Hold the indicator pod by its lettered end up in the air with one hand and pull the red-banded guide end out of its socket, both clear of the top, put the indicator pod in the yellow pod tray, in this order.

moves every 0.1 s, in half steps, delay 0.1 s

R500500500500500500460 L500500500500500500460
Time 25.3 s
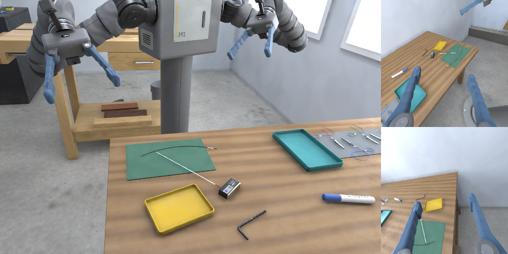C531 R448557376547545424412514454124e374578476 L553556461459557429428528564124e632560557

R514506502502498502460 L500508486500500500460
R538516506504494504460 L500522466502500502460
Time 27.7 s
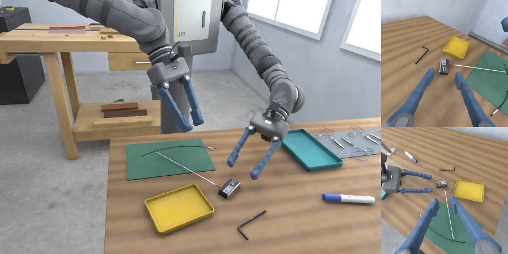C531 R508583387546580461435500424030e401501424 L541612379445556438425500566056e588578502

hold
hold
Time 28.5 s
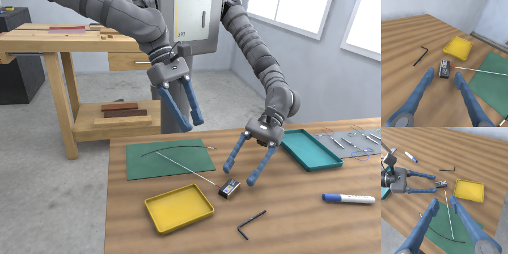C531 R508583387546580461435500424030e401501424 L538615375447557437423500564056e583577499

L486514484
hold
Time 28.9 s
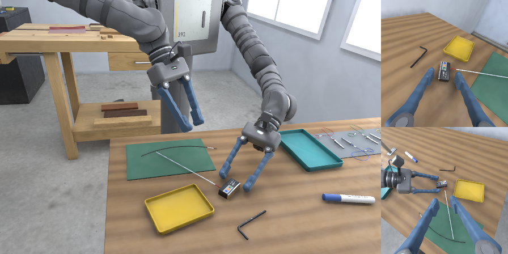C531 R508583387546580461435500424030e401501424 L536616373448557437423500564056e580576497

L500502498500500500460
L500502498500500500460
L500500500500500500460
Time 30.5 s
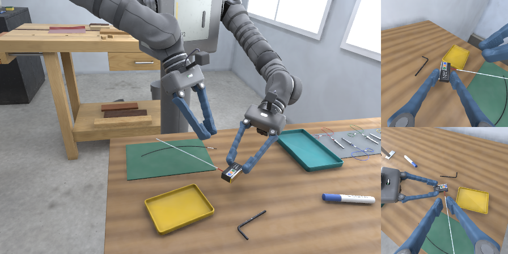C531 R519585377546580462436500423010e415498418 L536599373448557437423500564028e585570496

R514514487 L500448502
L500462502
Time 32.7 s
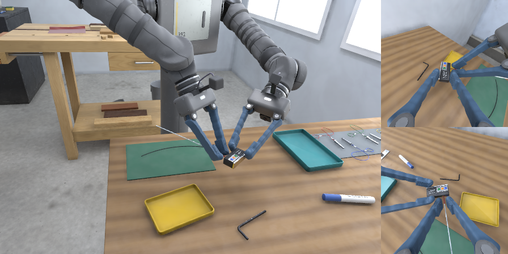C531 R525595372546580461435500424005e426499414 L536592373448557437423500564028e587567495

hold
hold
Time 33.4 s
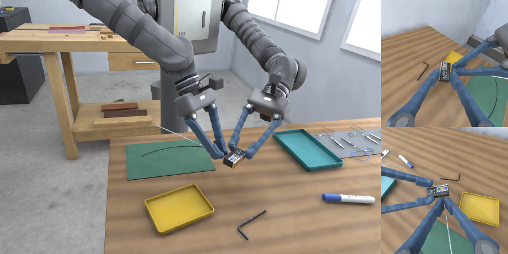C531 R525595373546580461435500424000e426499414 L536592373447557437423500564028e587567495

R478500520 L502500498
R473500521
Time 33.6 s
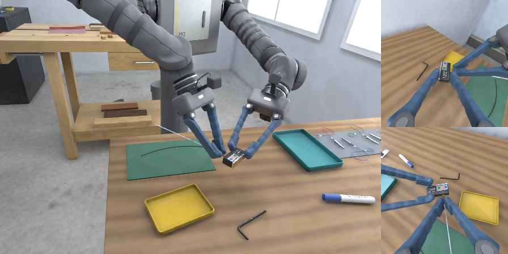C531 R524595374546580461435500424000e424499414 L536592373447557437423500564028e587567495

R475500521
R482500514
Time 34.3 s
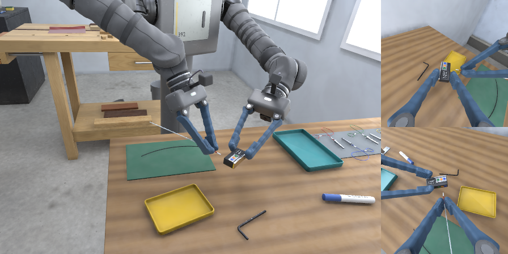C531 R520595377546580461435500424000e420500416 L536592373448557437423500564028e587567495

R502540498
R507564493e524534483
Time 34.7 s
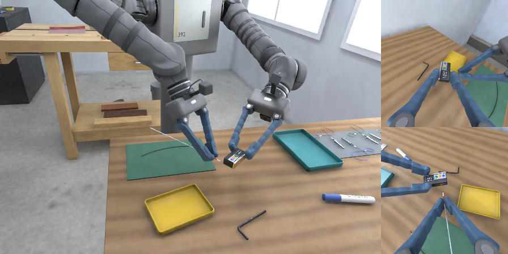C531 R521603376546580461435500424000e423504413 L536592373448557437423500564028e587567495

R514574487e537538480
R511564489500498498500e530536483
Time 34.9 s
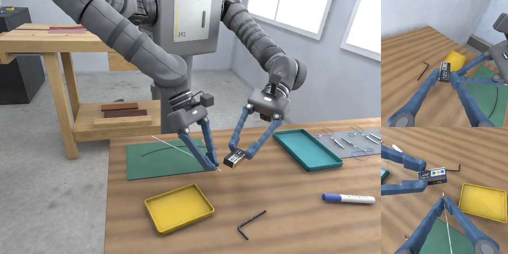C531 R522610375546580462436500423000e427507411 L536592373448557437423500564028e587567495

R509554493e532522488
R505540495e531508492
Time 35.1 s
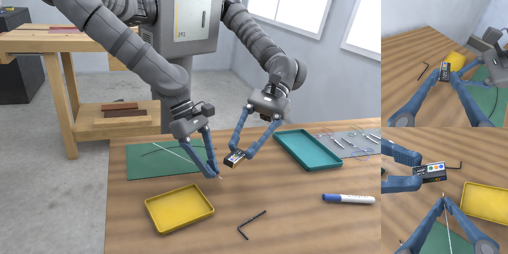C531 R523614374546580462436500423000e429509410 L536592373448557437423500564028e587567495

R502528498500500500512e529500495
R502518498e521498496
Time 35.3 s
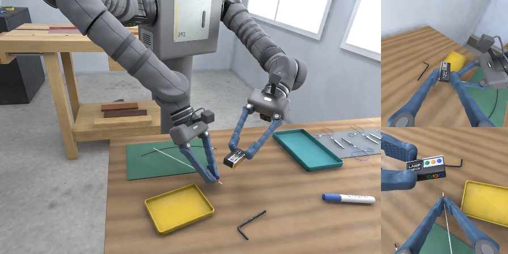C531 R523617374547580462436500423000e432509410 L536592373448557437423500564028e587567495

R500510500e510498499
Re504498498
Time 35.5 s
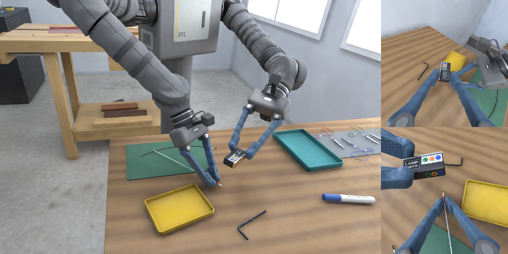C531 R523618374546580462436500423018e433509409 L536592373448557437423500564028e587567495

hold
hold
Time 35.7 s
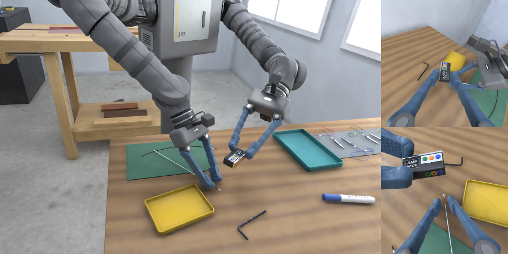C531 R523618374546580462436500423018e433509410 L536592373448557437423500564028e587567495

hold
hold
hold
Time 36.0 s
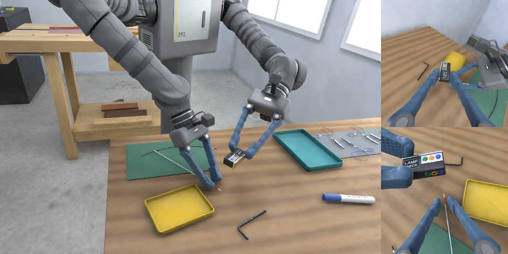C531 R523618374546580462436500423018e433509409 L536592373448557437423500564028e587567495

hold
hold
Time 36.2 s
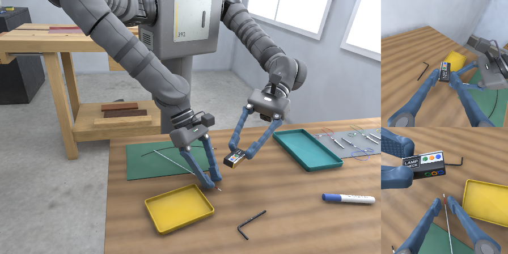C531 R523618374546580462436500423018e433509409 L536592373448557437423500564028e587567495

hold
hold
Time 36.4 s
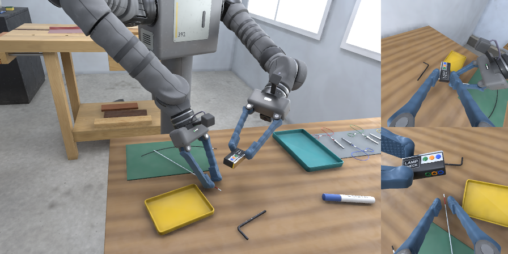C531 R523618374546580462436500423018e433509409 L536592373448557437423500564028e587567495

hold
hold
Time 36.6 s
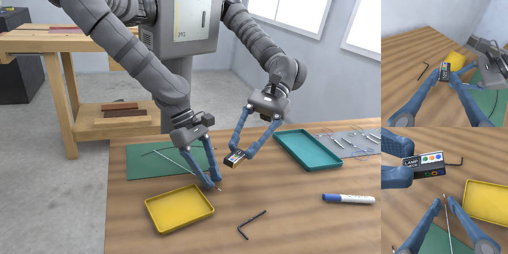C531 R523618374546580462436500423018e433509409 L536592373448557437423500564028e587567495

hold
hold
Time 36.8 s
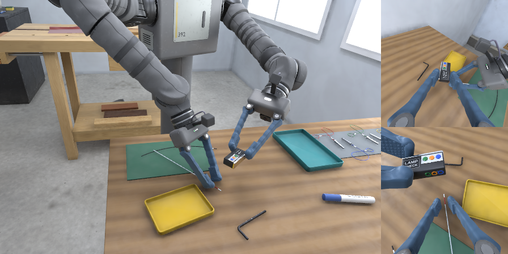C531 R523618374546580462436500423018e433509409 L536592373448557437423500564028e587567495

hold
hold
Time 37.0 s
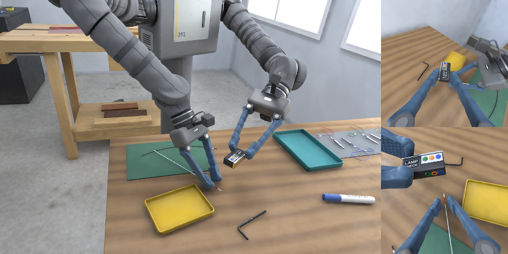C531 R523618374546580462436500423018e433509409 L536592373448557437423500564028e587567495

hold
hold
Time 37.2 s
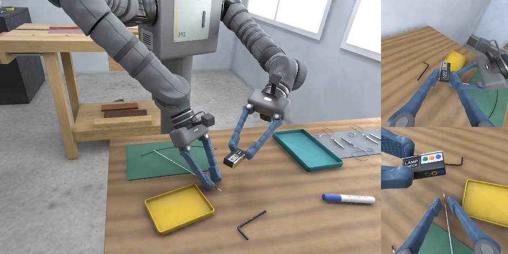C531 R523618374546580462436500423018e433509409 L536592373448557437423500564028e587567495

hold
R489482505
R477462511
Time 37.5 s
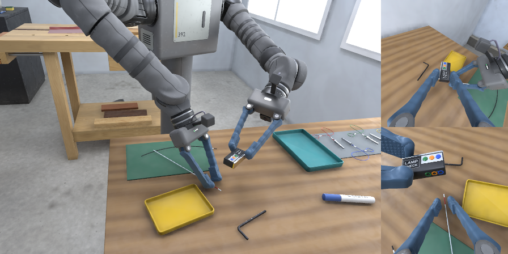C531 R523618374546580462436500423018e433509410 L536592373448557437423500564028e587567495

R455436521
R436422529e425436538 L496500498
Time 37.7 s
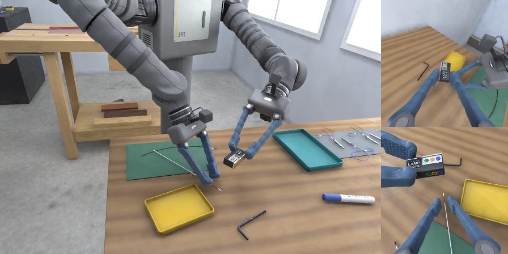C531 R520613375546580462436500423018e429505411 L536592373448557437423500564028e587567495

R417418535e410432550 L479502489500496500500
R405420539 L456506477500490500500
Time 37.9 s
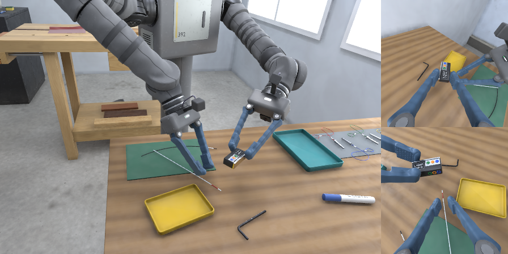C531 R514606378547580462436500423018e422500415 L536592372448557437423500564028e586567495

R394430542502500502500 L426512461500480500500
R388440545e392446578 L405520451500472498500
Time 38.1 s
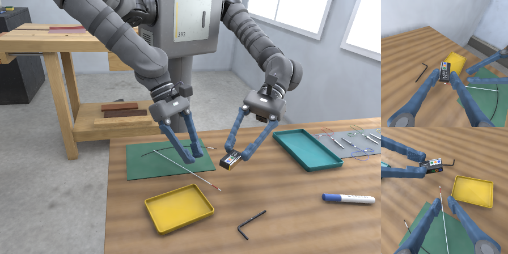C531 R506600381547580462436500423018e412495420 L531593370450557435420499561028e582567493

R386454545e400450583 L394530443500466498500
R386464543502500502500 L392540445498464498500e402492462
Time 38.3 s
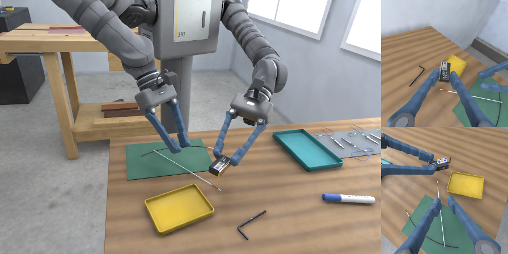C531 R497596385546580462436500423018e404491427 L522595366456558431415499553028e575567490

R395474538 L405550451498468500500e411484467
R407480533 L422554461498474500500e425478471
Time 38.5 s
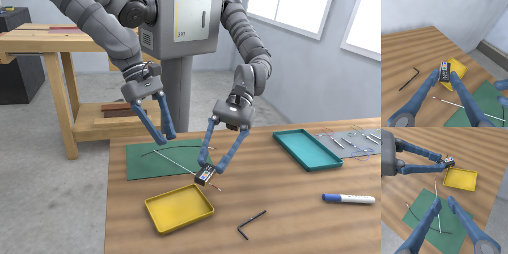C531 R488593388546580462437500423018e397488434 L514599361463558427411500545028e567566487

R427486526 L447552472498484500500e440480479
R444492518 L466544482e457484485
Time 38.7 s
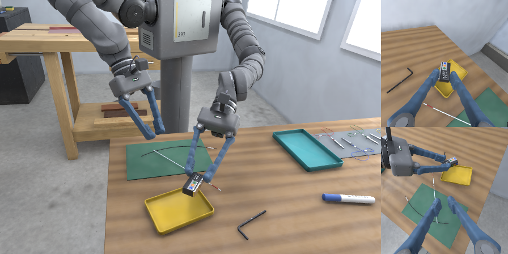C531 R481592391546580462436500423018e393485439 L508603359467558425408500540028e562564485

R464496512 L481530490e475490491
L491514495500498500500
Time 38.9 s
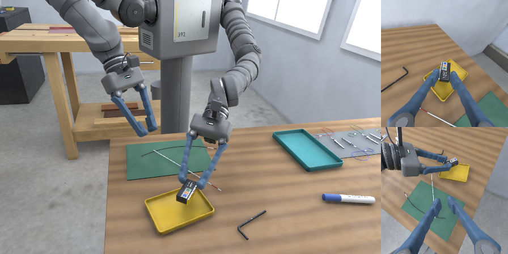C531 R478592392546580462436500423018e392483442 L507606358468557425408500539028e559563484

hold
hold
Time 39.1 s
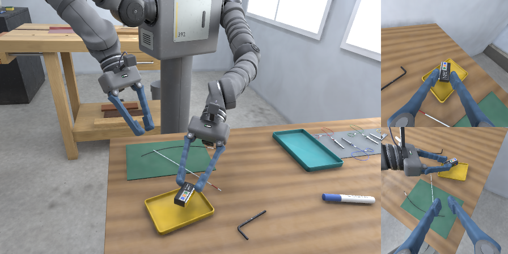C531 R477592392546581462436500423018e391483443 L506607357469557424408500538028e558563484

hold
hold
hold
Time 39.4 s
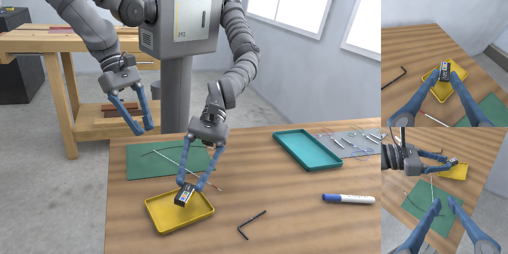C531 R477592392546581462436500423018e391482443 L506607357469558424408500538028e558563484

Le509484495
Le513474491
Le515466490
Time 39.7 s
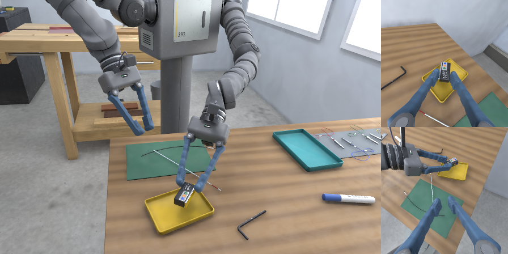C531 R477592392546581462436500423018e392482443 L506607357469557424408500538028e559561483

L502504500e513466491
L502518500e503482494
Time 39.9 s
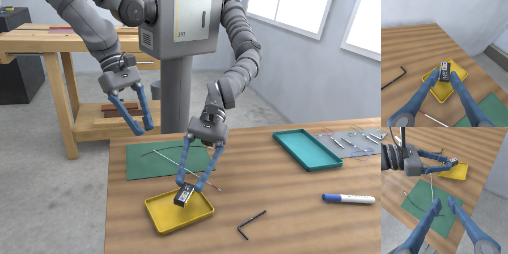C531 R477592392546581462436500423018e392482443 L506607357469557424408500538028e560558482

L502534500
L500540500
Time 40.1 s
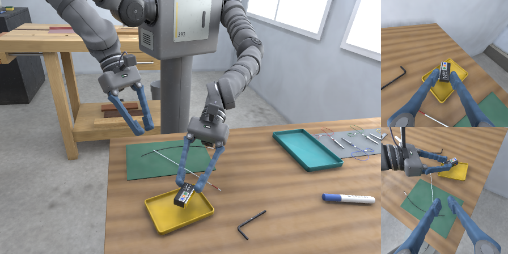C531 R477592392545581462436500423018e392482443 L506608357469557424408500538028e560557482

L500540500
L500534500
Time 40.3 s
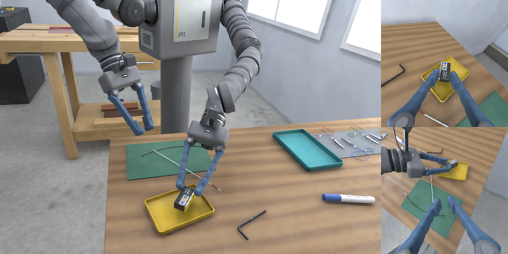C531 R477592392545581462436500423018e392482443 L506611357469558424408500538028e558559482

L500526500
hold
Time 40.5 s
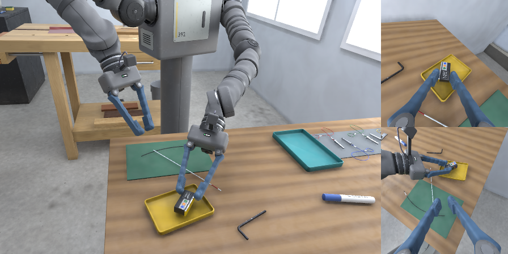C531 R477592392545581462436500423018e392482443 L506614357469557424408500538028e557560483

L500506500
hold
